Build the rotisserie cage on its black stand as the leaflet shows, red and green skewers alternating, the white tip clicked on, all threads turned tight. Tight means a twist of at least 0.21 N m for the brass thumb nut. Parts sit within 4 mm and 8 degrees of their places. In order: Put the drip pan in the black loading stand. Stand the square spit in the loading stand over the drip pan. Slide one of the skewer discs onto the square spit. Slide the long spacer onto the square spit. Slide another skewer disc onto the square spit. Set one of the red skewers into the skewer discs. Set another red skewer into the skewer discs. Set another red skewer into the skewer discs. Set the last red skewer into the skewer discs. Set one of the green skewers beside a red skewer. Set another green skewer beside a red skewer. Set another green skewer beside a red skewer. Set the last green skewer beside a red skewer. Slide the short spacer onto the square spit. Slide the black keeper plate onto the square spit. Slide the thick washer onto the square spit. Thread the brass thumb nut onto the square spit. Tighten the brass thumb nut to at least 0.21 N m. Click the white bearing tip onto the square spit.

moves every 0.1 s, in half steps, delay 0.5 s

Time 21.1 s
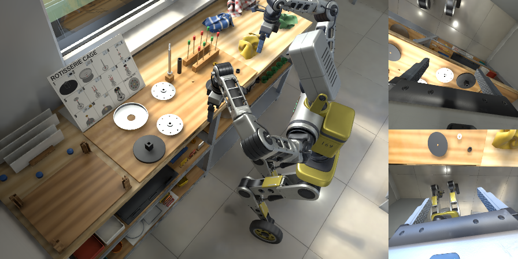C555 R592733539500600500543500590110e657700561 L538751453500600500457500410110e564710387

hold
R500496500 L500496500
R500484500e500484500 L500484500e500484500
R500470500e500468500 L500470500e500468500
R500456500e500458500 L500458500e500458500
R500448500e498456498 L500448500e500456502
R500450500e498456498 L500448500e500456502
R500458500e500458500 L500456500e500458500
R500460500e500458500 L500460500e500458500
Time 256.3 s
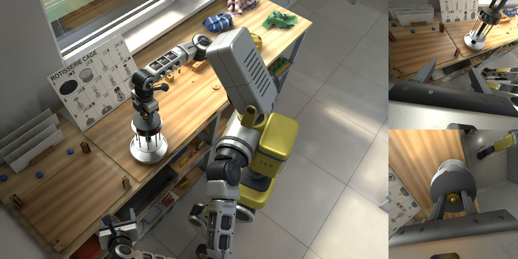C555 R468757444500600500581500442039e518707495 L454758344478557579596500527080e533754299

R500500498500394500500
R500500500500394500500
R500500500500394500500
R500500500500394500500
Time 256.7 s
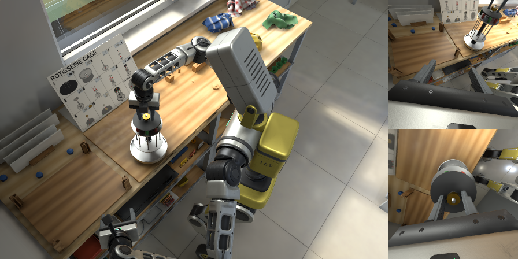C555 R468756444500600500600500508039e517709496 L454758344478557579596500527080e533754299

R500500500500392500500
R500500500500392500500
R500500500502400500500
R500500500502438500500
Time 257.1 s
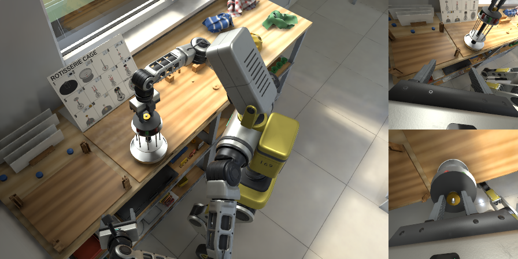C555 R468757444500600500555500583039e517711496 L454758344478557579596500527080e533754299

R500500500500478500500
hold
hold
R500502500500508500483
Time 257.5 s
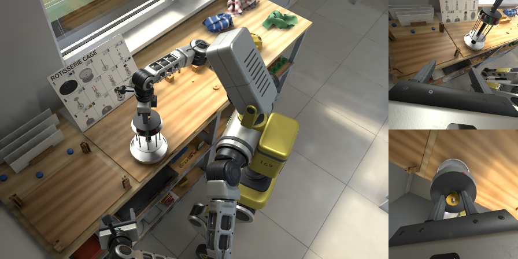C555 R468757444500600500479500598039e516713496 L454758344478557579596500527080e533754299

R500502500500522500500
R500500500500554500500
R500500500500586500500
R500500500500602500492
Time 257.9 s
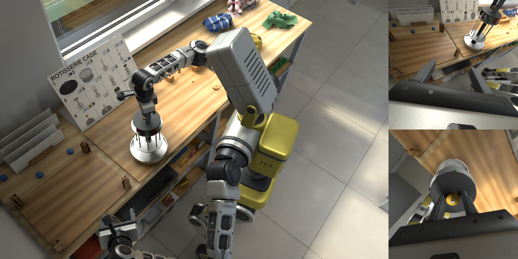C555 R468757444500600500461500592039e516714496 L454758344478557579596500527080e533754299

R500500500500604500500
R500500500500604500500
R500500500500604500500
R500500500500604500500
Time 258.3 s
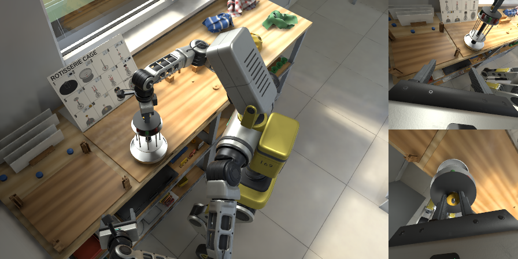C555 R468757444500600500480500598027e516713496 L454758344478557579596500527080e533754299

R500500500500604500500e504484499
R500500500500604500500
R500500500500604500500
R500500500500606500500
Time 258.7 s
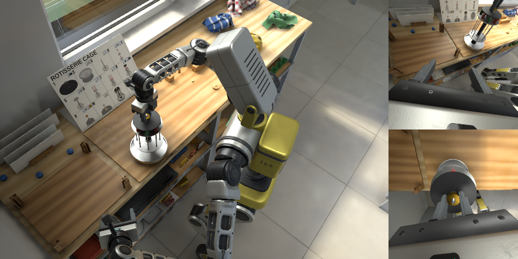C555 R468757444500600500554500584027e517712496 L454758344478557579596500527080e533754299

R500500500500606500500
R500500500500604502500
R500500500500604502500
R498500500500604500500
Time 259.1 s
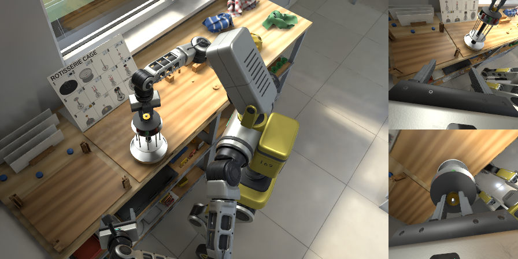C555 R468757444500600500599500512027e517709495 L454758344478557579596500527080e533754299

R498500500500604500500
R500500500502604500500
R500500500502604502500
R500500500502604502500e507478494
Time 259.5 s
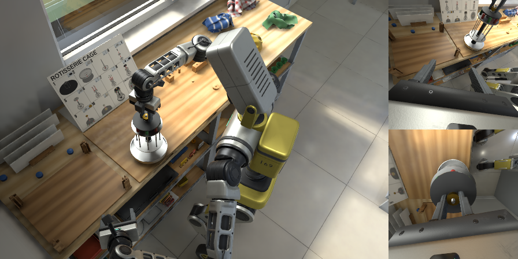C555 R468757444500600500578500438027e518706495 L454758344478557579596500527080e533754299

R500500500500604500500
R500500500500604500500
R500500500502604500500
R500500500502604500500
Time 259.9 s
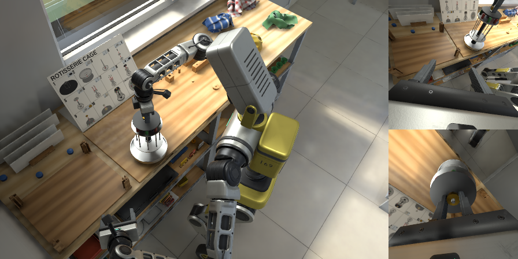C555 R468757444501600500512500401027e519704495 L454758344478557579596500527080e533754299

R500500502500604500500
R500500502500604500500
R500500500502600500500
R500500500502576500500
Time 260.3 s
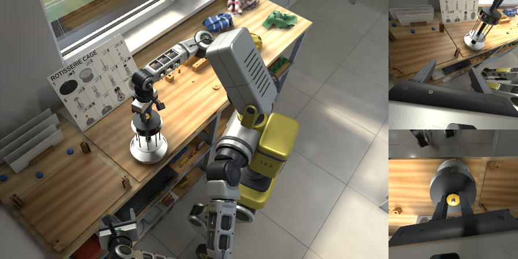C555 R468757444500600500446500416027e520701494 L454758344478557579596500527080e533754299

R500500500500548500512
R500500500500516500500
R500500500502486500500
R500500500502446500500
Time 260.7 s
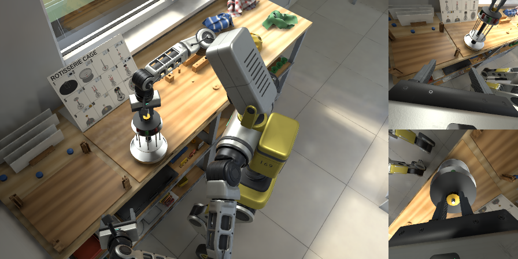C555 R468757444500600500401500487027e521696492 L454758344478557579596500527080e533754299

R500500500500412498500
R500500500500396500500
R500500500500392500500
R500500500500392500500
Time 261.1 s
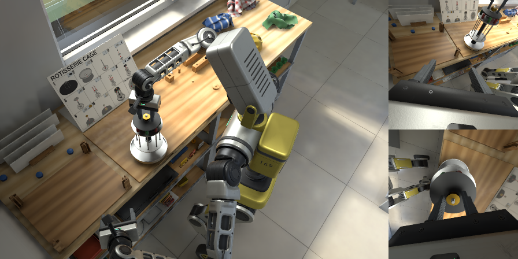C555 R468757444500600500401500515039e521695492 L454758344478557579596500527080e533754299

R498500502500394500500
R500500500500394500500
R500500500500394500500
R500500500500392500500
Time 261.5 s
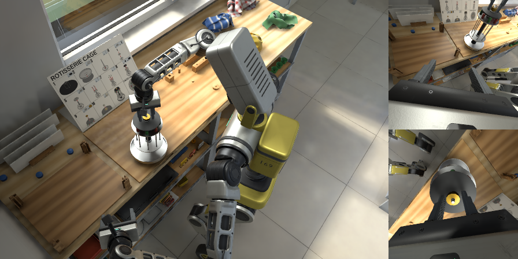C555 R468757443500600500412500452039e520699493 L454758344478557579596500527080e533754299

R500500500500392500500
R500500500500394500500e498508502
R500500500500394500500
R500500500500392498500
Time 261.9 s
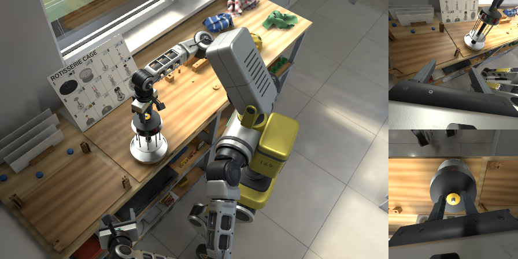C555 R468757444500600500465500407039e519702494 L454758344478557579596500527080e533754299

R500502500500392498500
R500502500500394500500
R502500498500394500500
R500498500500392500500
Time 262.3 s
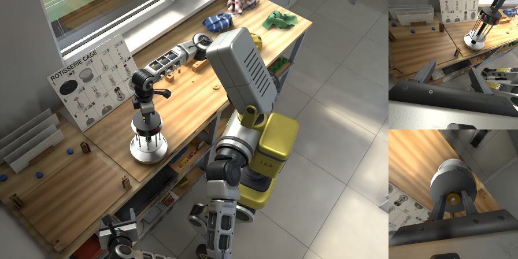C555 R468757444500600500552500414039e518706495 L454758344478557579596500527080e533754299

R500500500500392500500
R500502500500394500500
R500500500500394500500
R500500500500392500500
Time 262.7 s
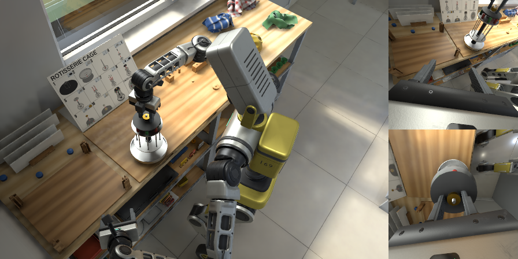C555 R468757444500600500598500478039e517709495 L454758344478557579596500527080e533754299

R500500500500392500500
R500500500500394500500
R500500500500394500500
R500500500500394500500
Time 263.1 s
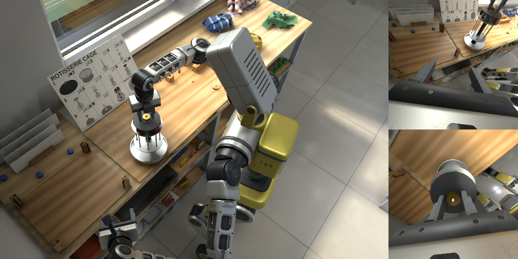C555 R468757444500600500583500555039e517711496 L454758344478557579596500527080e533754299

R500500500500400500500
R500500500500438500500
R500500500502478500500
hold
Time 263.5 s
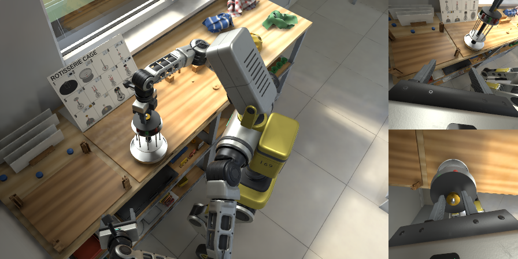C555 R468757444500600500518500598039e517713496 L454758344478557579596500527080e533754299

R500500500500500500500
hold
R500500500500502500483
R500500500500508500500
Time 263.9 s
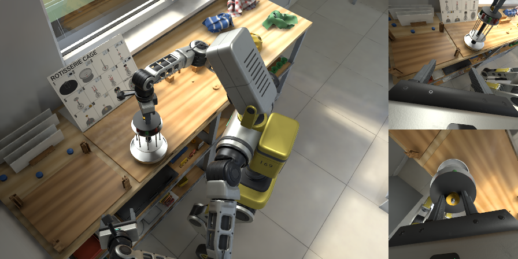C555 R468757444500600500462500593039e516714496 L454758344478557579596500527080e533754299

R500502500500520500500
R500502500500554500500
R500502500500588500500
R500502500500602500490e502486500
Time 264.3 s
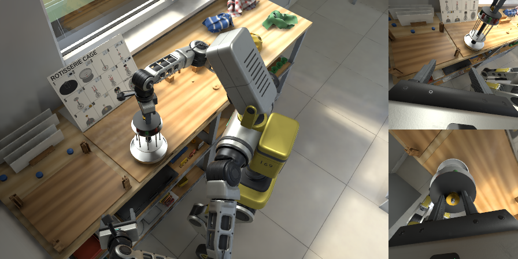C555 R468757444500600500461500592036e516714496 L454758344478557579596500527080e533754299

R500502500500604500500
R500502500500604500500
R498500500500604500500
R498500500500604500500
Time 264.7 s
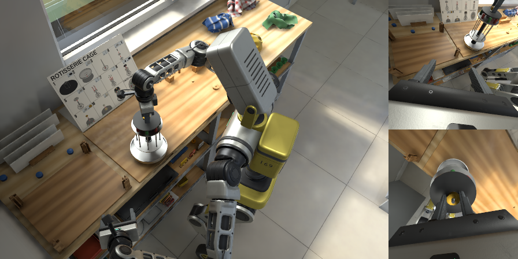C555 R468757444500600500480500598029e516714496 L454758344478557579596500527080e533754299

R500500500500604500500
R500500500500604502500
R500500500500604502500
R500500500500604500500
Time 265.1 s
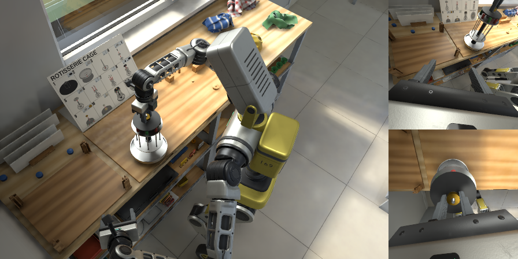C555 R468757444500600500554500584029e517711496 L454758344478557579596500527080e533754299

R498500500500604500500
R500500500500604500500
R500500500502604500500
R500500500502604500500e507478496
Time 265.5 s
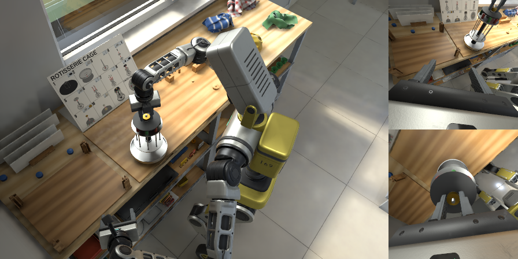C555 R468757444500600500598500521029e517710496 L454758344478557579596500527080e533754299

R500500500500604500500
R500500500500604502500
R500500500502604500500
R500500500502604500500
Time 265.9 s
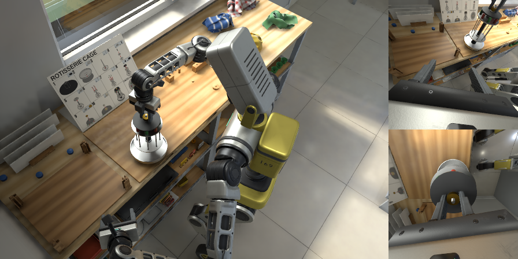C555 R468757444500600500579500438029e518707495 L454758344478557579596500527080e533754299

R500500500502604500500
R500500502500604500500
R500500502500604500500
R500500500502604500500
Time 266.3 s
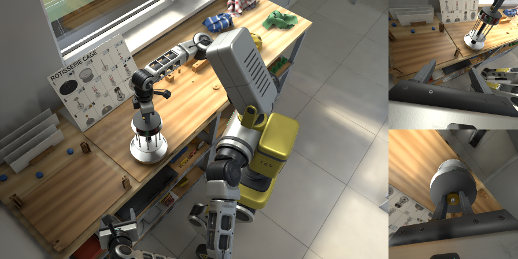C555 R468757443500600500512500401029e519703494 L454758344478557579596500527080e533754299

R500500500502604500500
R500500500502604500500
R500500500500600500500
R500500500500578500500
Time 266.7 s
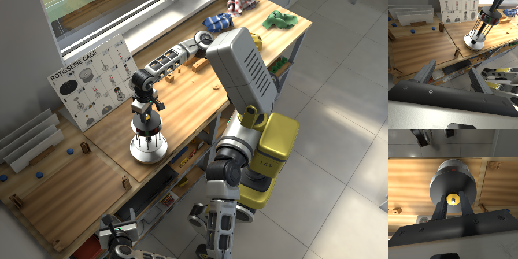C555 R468757444500600499439500421029e520700494 L454758344478557579596500527080e533754299

R500500500500548500511
R500500500500516500500
R500500500500486500500
R500500500500446500500
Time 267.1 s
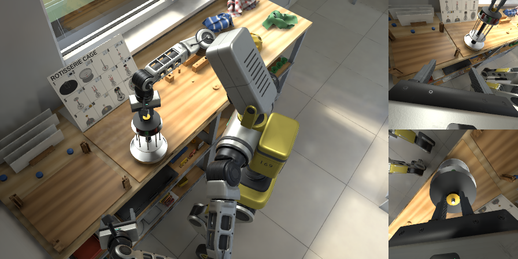C555 R468757443500600500403500478029e521697493 L454758344478557579596500527080e533754299

R500500500500410500500
R500500500500396500500
R500500500500394500500
R500500500500392500500
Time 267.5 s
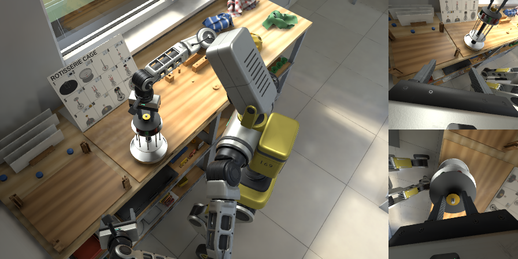C555 R468757444500600500401500515040e521696492 L454758344478557579596500527080e533754299

R500502502500392500500
R500500500500394500500
R500500500500394500500
R500500498500392500500
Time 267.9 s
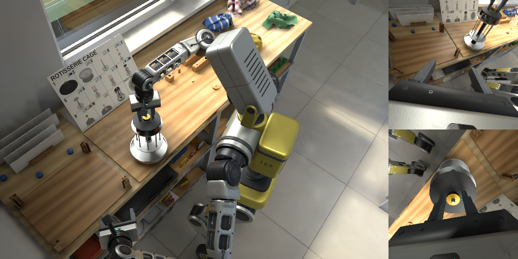C555 R468757444500600500408500460040e520699493 L454758344478557579596500527080e533754299

R500500500500392500500
R500500500500394500500
R500502500500394500500
R500500500500392500500
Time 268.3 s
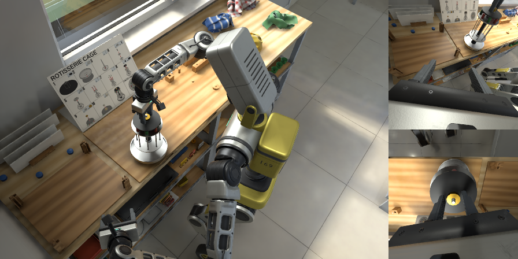C555 R468757444500600500474500403040e519704495 L454758344478557579596500527080e533754299

R500500500500392500500
R500500500500394500500e498506500
R500500500500394500500
R500500500500394500500
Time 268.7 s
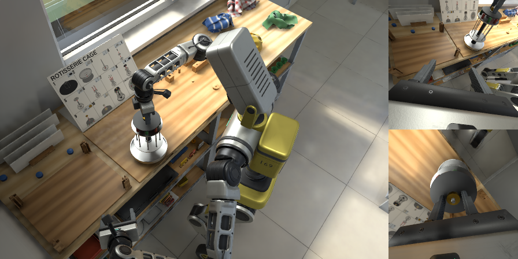C555 R468757444500600500552500415040e518707495 L454758344478557579596500527080e533754299

R500500500500392500500
R500500500500392500500
R500500500500394500500
R500500500500394500500
